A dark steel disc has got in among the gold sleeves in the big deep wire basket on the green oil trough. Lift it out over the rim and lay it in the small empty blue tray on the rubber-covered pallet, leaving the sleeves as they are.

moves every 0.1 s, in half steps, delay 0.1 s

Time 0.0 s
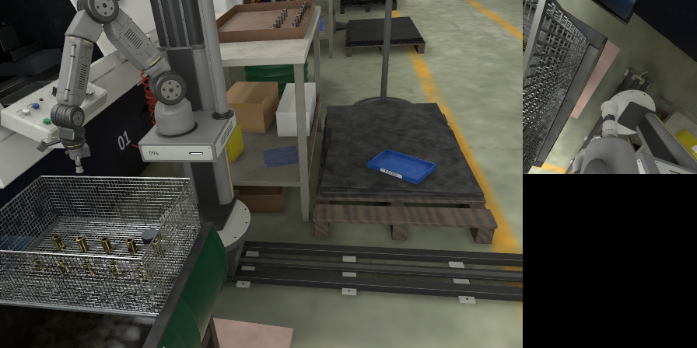C531 R336662539485599503446489583040e372544583

hold
R501494497498500501500
R505484493495502503500
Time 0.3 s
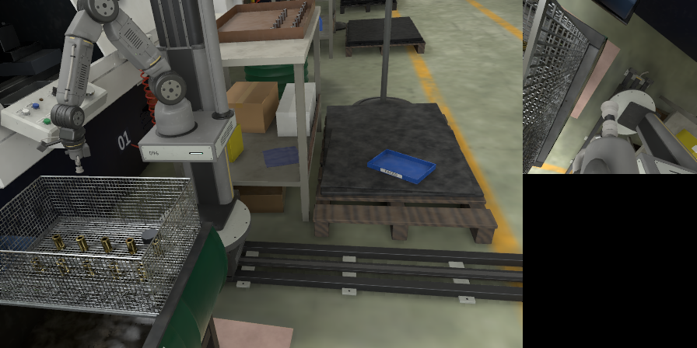C531 R336661539485599502446490584040e372544584

R510466484487504505500
R514448470479504506500
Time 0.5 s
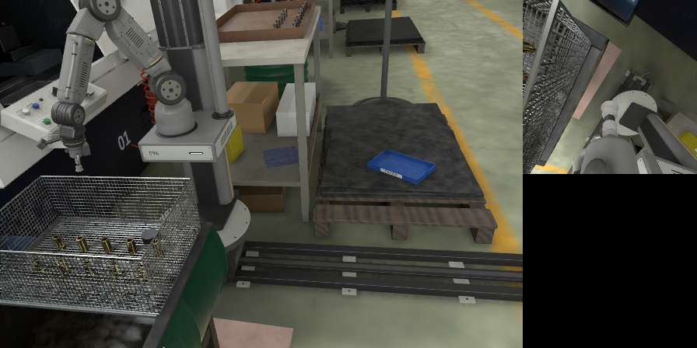C531 R337658537483599498447493585040e375542585

R519438461473506509500
R524434454469508509500
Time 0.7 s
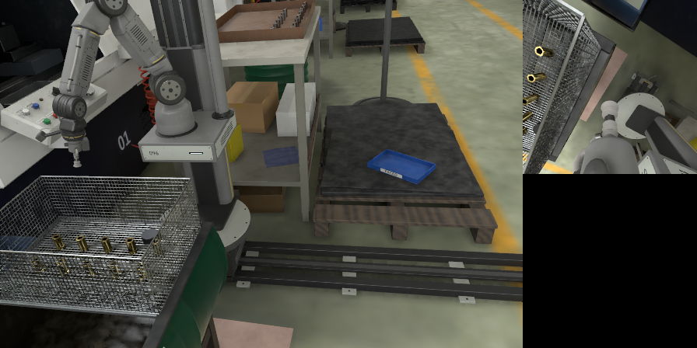C531 R339651533480597488449500586040e382539589

R529440452465510506500
R532454448464510505500
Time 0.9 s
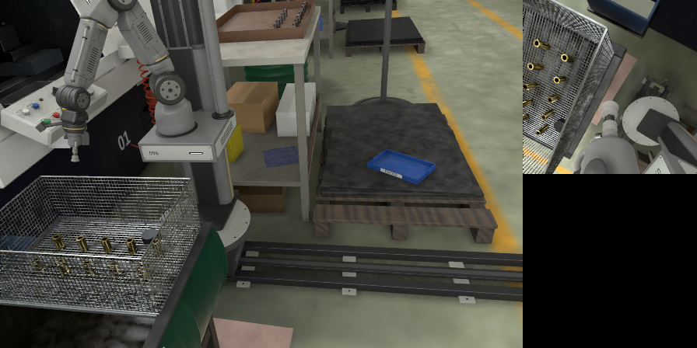C531 R342644528476594477453510588040e389537592

R536472446465510502500
R541490444465510497500
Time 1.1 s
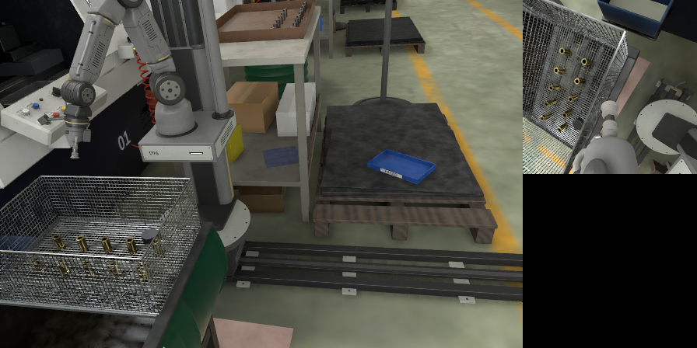C531 R347640520474589462457524587040e393536593

R551502441465510493500
R561506438469514487500
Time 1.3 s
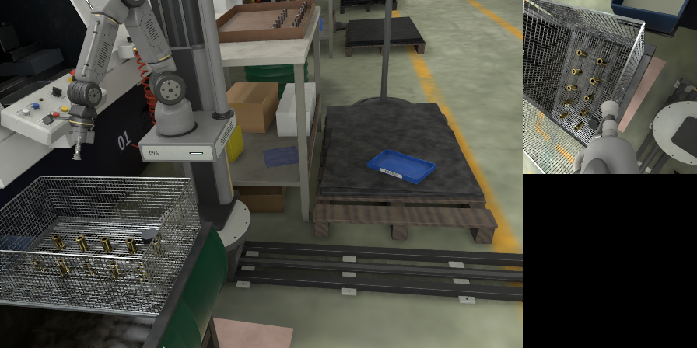C531 R351641515475585454460534585040e393536592

R565504438478514482500
R568504443488514481500
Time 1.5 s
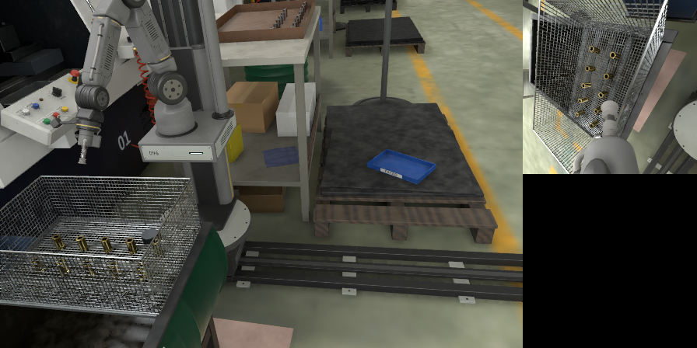C531 R360641507478582448470545584040e394536589

R568502448497516481500
R573500450508516480500
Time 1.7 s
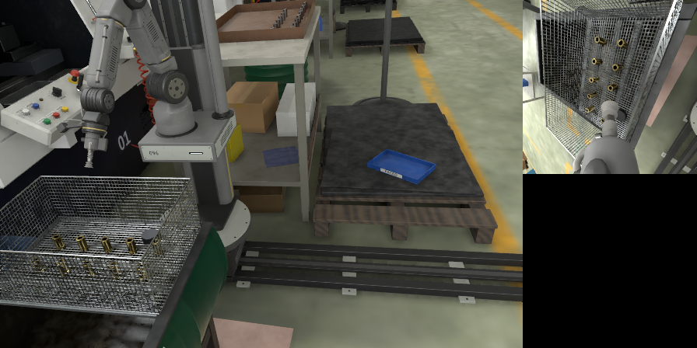C531 R366641503480583448476547585040e396537585

R577500452516518478500
R574500460523518479500
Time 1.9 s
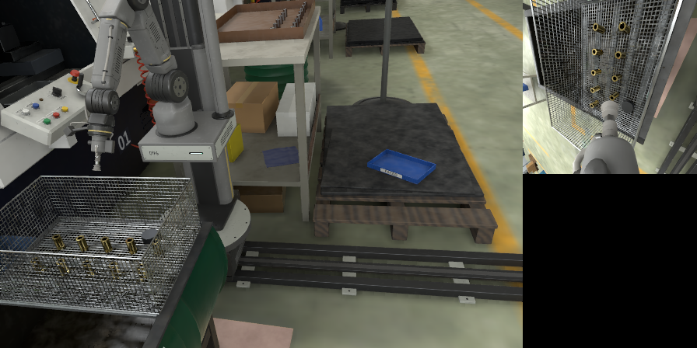C531 R374641497484588455486544589040e398537581

R568502470529516481500
R562504476529514483500
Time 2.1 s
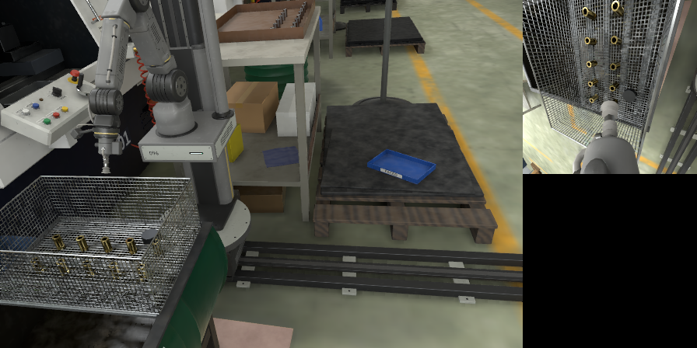C531 R382641494488593465495534594040e399539577

R559510479530514485500
R554518482531514486500
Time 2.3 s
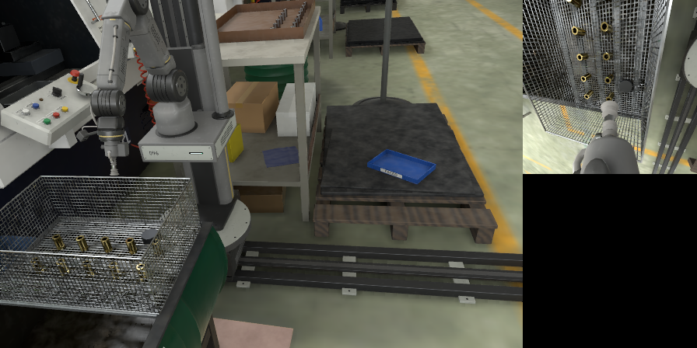C531 R389642491492597477502523597040e399541571

R548526485531514486500
R540542486528512488500
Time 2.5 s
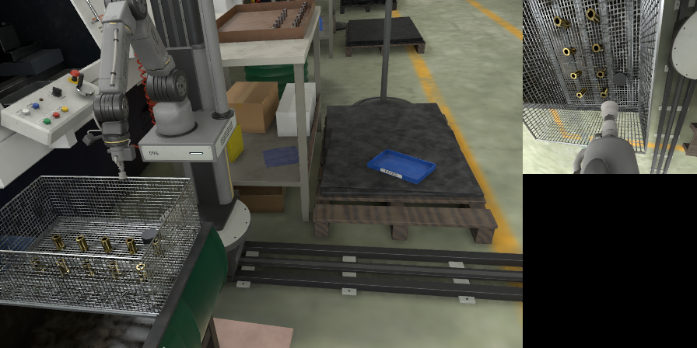C531 R394645490496599489508511599040e399544565

R534558487522508491500
R525580492
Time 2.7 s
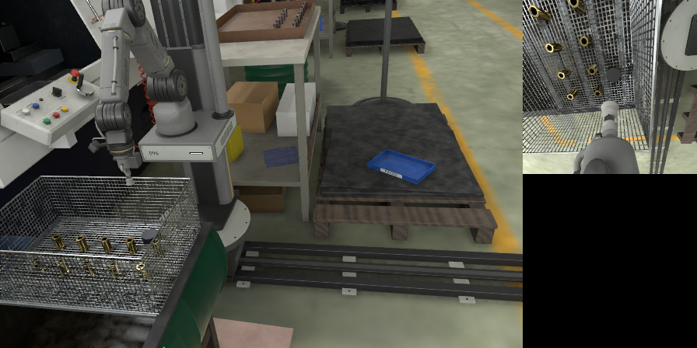C531 R398651488499600499512501599040e398548558

R513596495504502498500
R504594500
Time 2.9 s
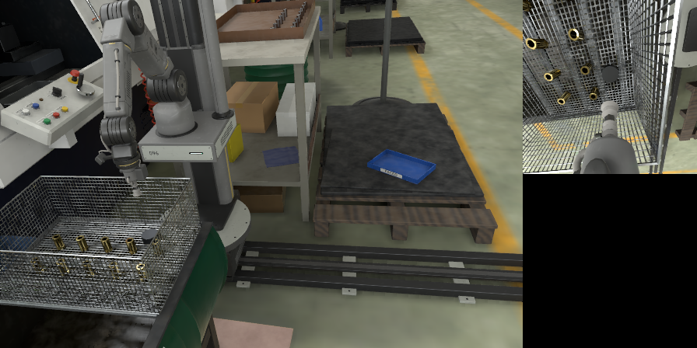C531 R400662488500600500513500599040e398553551

R500582500
R500558500
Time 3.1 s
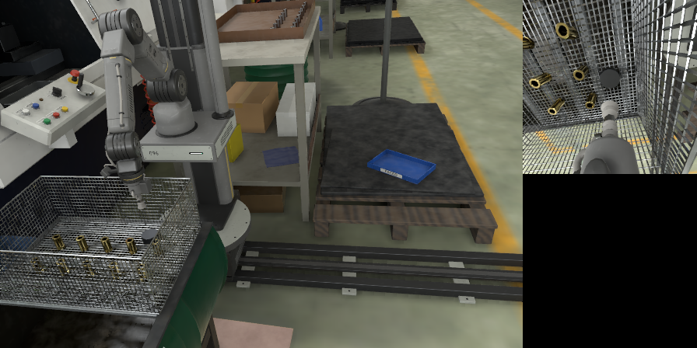C531 R400673488500600501513499599040e397557546

R500534500
R499516503
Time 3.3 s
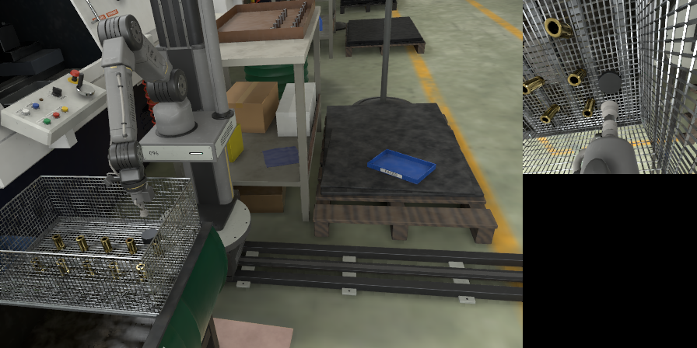C531 R400676488500600500513500599040e397560544

hold
R500500500
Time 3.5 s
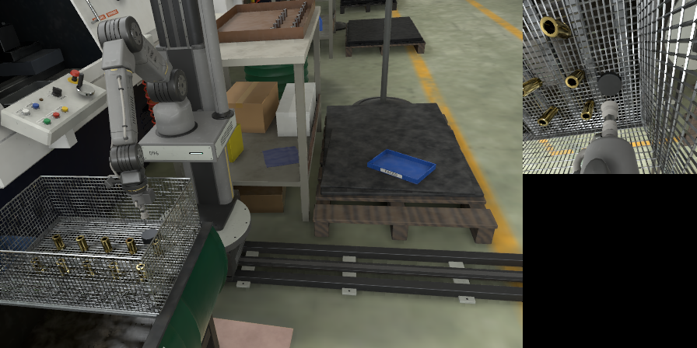C531 R400676488500600500513500599040e397560544

hold
R500500500
R500510500
R500522500
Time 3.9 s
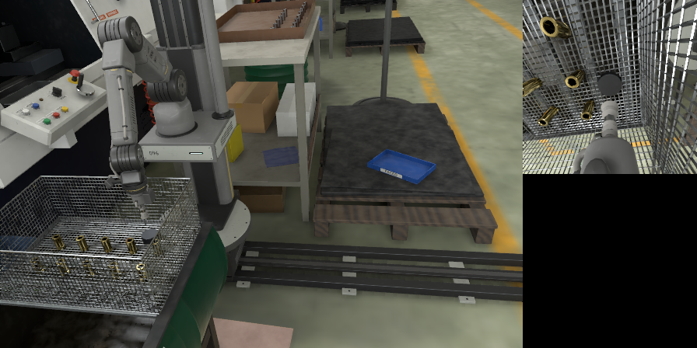C531 R400677488500600500513500599040e397560543

R497540499
R497554499
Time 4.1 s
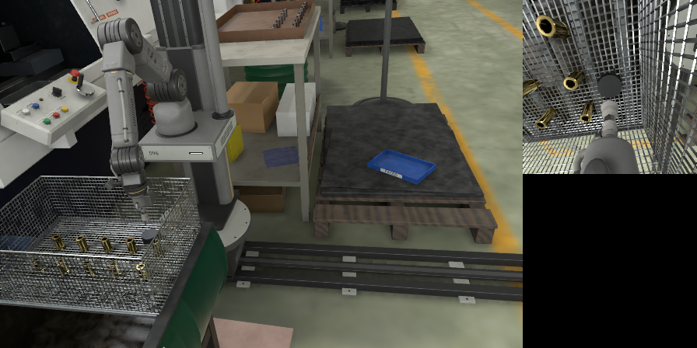C531 R400681488500600500513500599040e397563541

R500554500
R500544500
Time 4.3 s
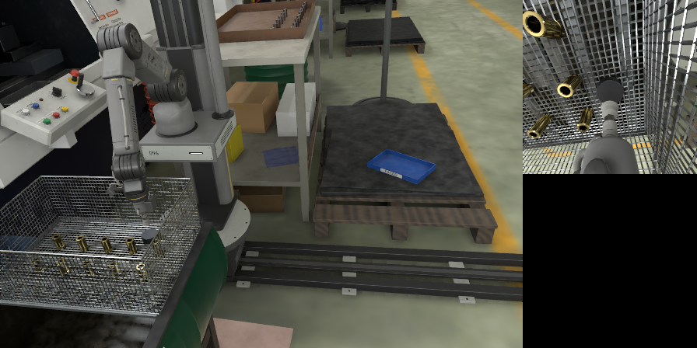C531 R400686488500600500513500599040e397567538

R500534500
R500526500
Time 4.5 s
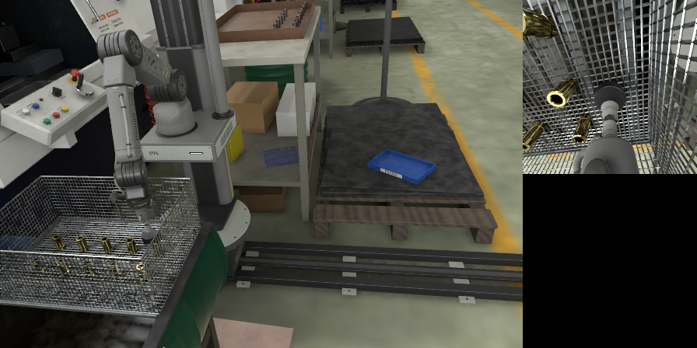C531 R399691488500600500513500599040e397569536

R500518500
R500514500
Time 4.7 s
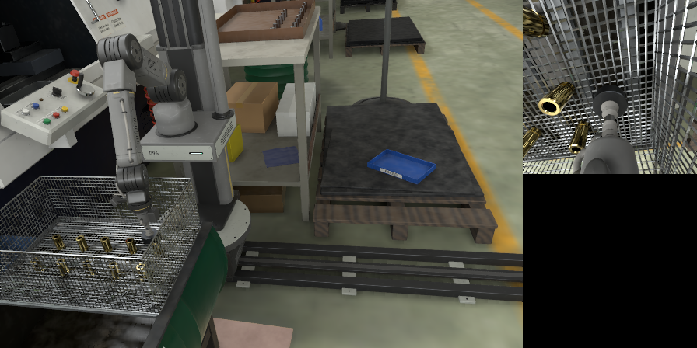C531 R400693488500600500513500599040e397571535

R500510500
hold
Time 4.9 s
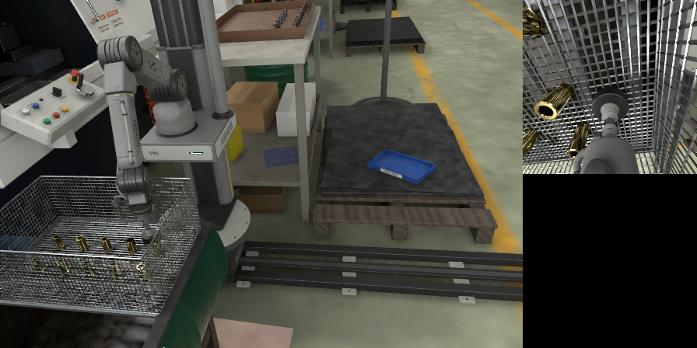C531 R400694488500600500513500599040e397571535

hold
R500502500500500500460
hold
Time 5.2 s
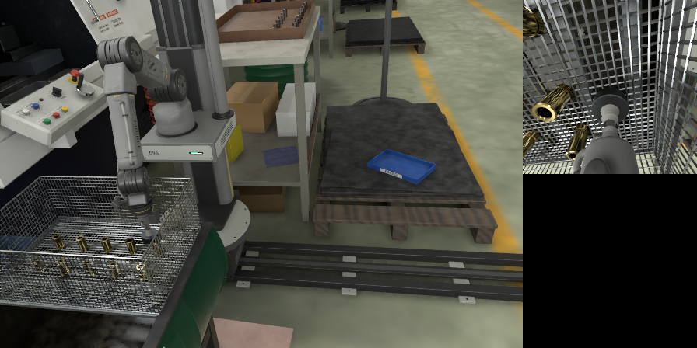C531 R400694488500600500513500599040e397571535

hold
hold
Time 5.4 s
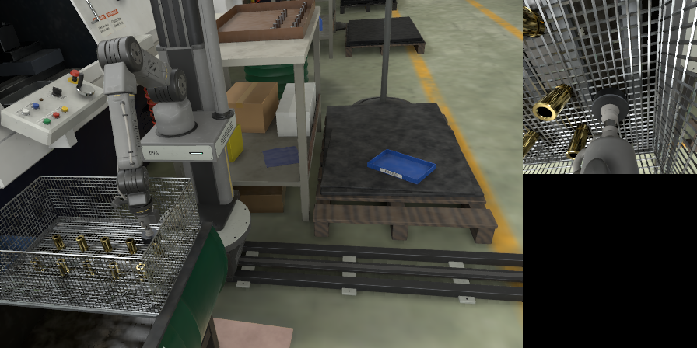C531 R400694488500600500513500599040e397571535

hold
hold
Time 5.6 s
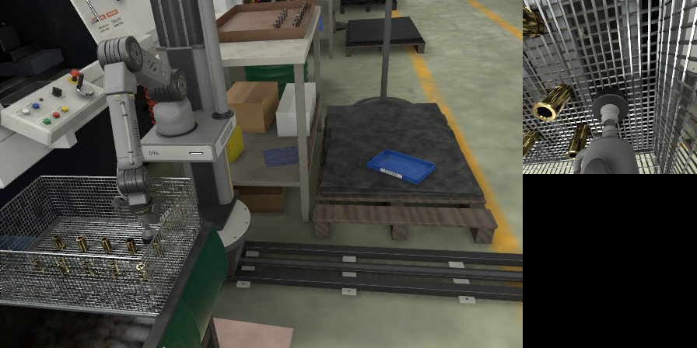C531 R400694488500600500513500599000e397571535

R500502500
R500492500
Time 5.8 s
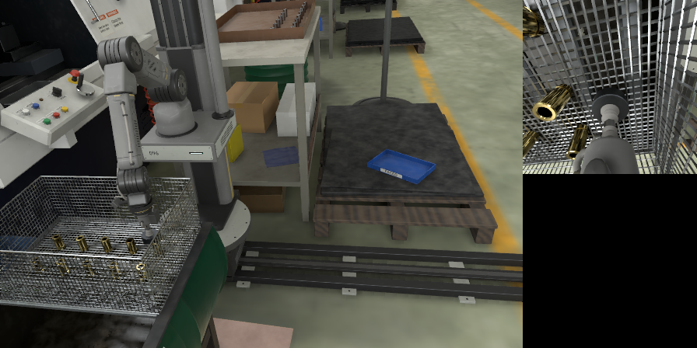C531 R400694488500600500513500599000e397571535

R500476500
R500450500
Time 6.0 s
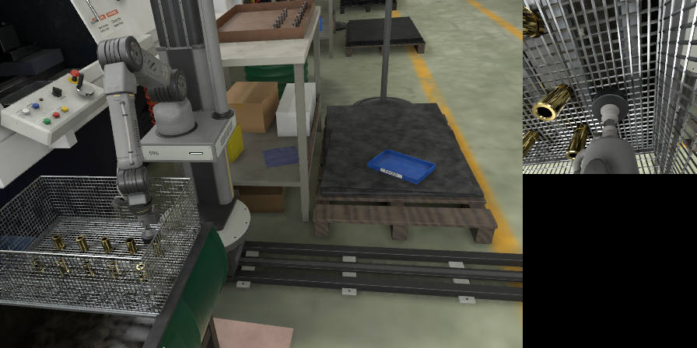C531 R400692488500600500513500599000e397570536

R500424500
R500406500
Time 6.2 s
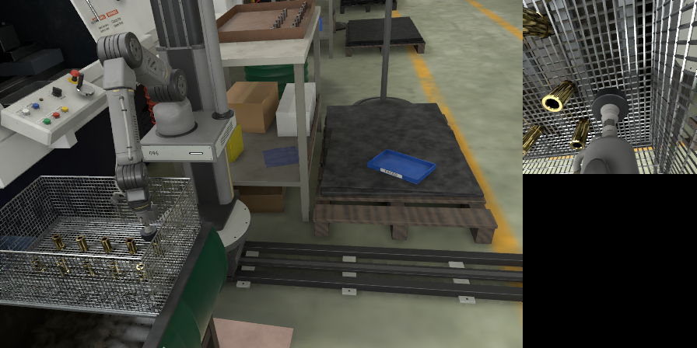C531 R400687488500600500513500599000e397564540

R500396500
R498392501
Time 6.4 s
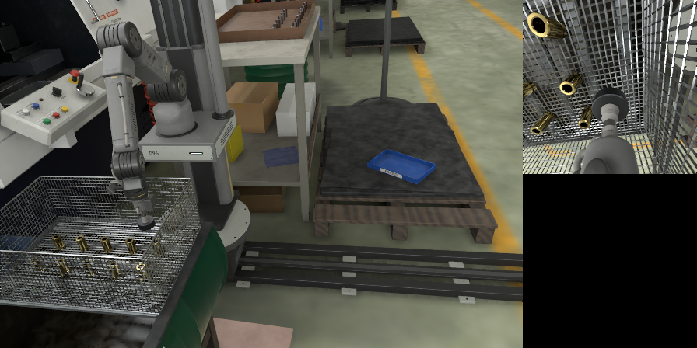C531 R400676488500600500513500599000e397558546

R500392500
R500394500494498501500
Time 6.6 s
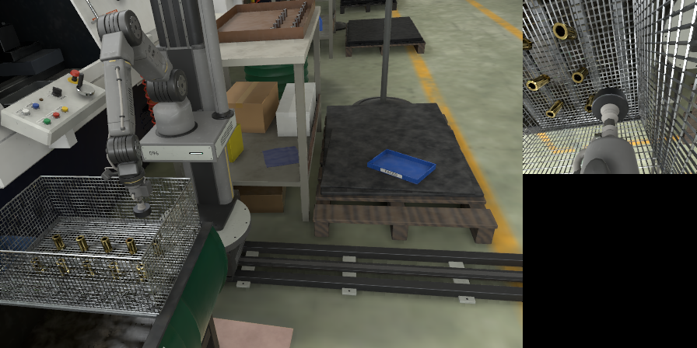C531 R399664488500600500513500599000e397552552

R500396500487498500500
R496404502479498502500
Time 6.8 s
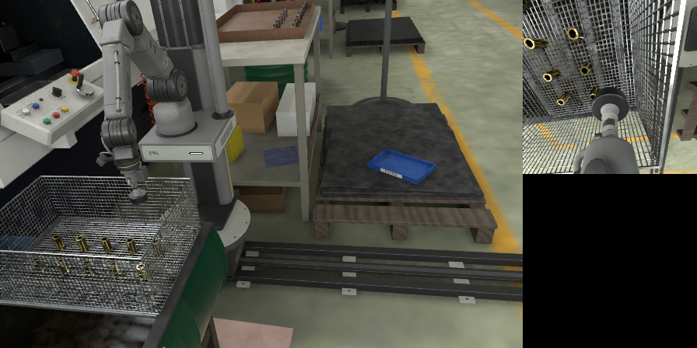C531 R400649488500600494512505599000e398547560

R493416504470496502500
R487422505464496505500
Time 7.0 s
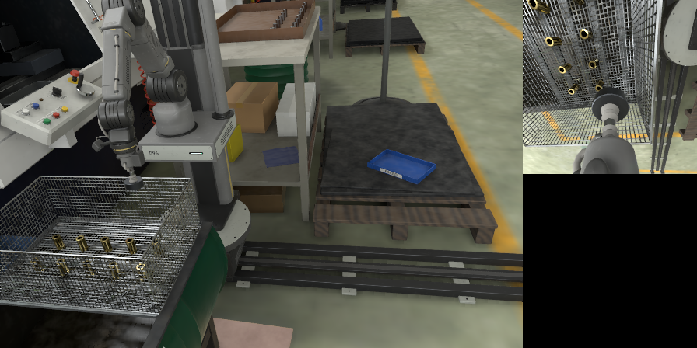C531 R399642488499599487511513598000e399542569

R477424507462496505500
R472426512465496506500
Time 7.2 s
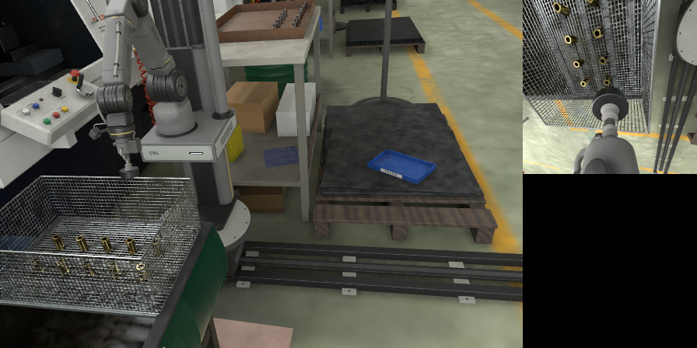C531 R396631489497595469508531595000e401538578

R469428514466498508500
R468432512471498508500
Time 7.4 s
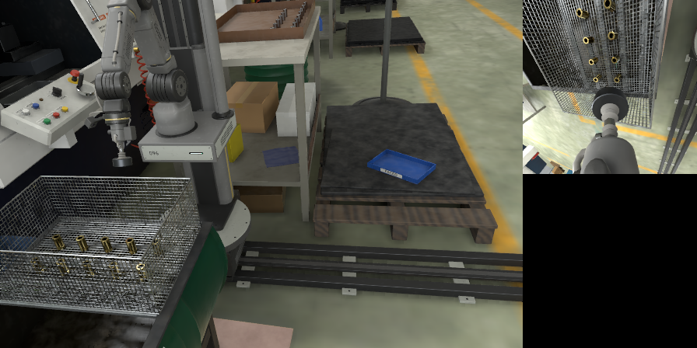C531 R393623490495590457506544590000e403536587

R468438512478498509500
R478454509487500506500
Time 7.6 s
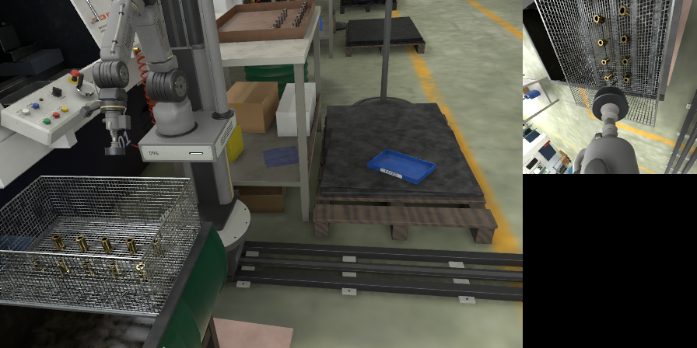C531 R389616492492585449504552585000e405534594

R487472506495500503500
R492486502
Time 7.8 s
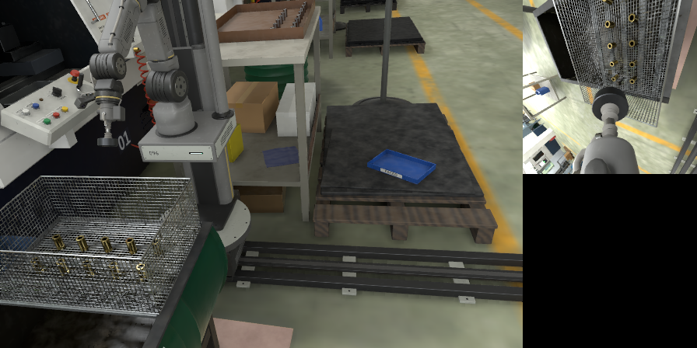C531 R388613492491584447504554584000e406534597

hold
hold
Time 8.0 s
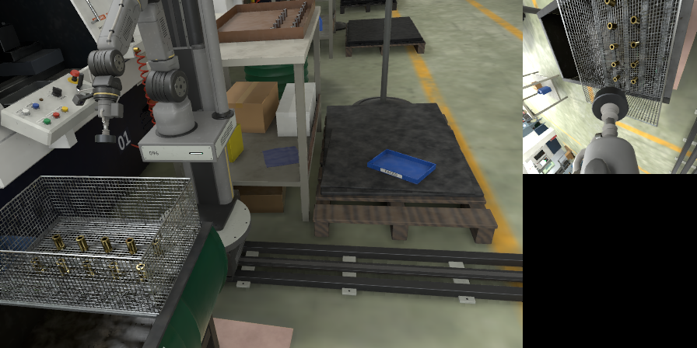C531 R387613492491584447503554584000e406534597

hold
B500501498
B500504493
